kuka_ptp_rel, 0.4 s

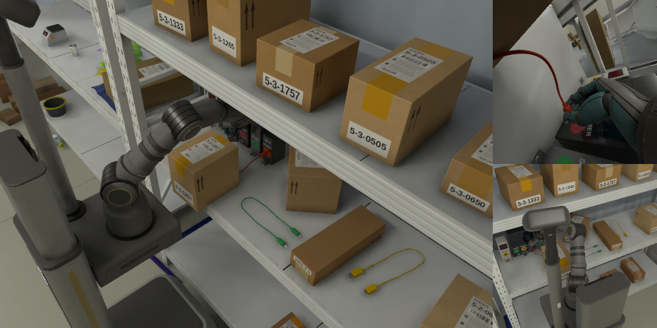R joints 31 41 41 91 18 44 -110, 546 98 59, 27 1 -96, -2 100 0, 8, tips 13 27 105, 20 48 106, 4 47 106. Torso joints 450. Base. Camera -236 -887 1029, 49 57 -66, 76 -65 0

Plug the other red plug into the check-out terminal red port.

PTP_REL {A1 -0.30, A2 0.26, A3 -0.11, A4 -0.24, A5 -0.10, A6 -0.11, A7 0.12}
GRIP(0.0)
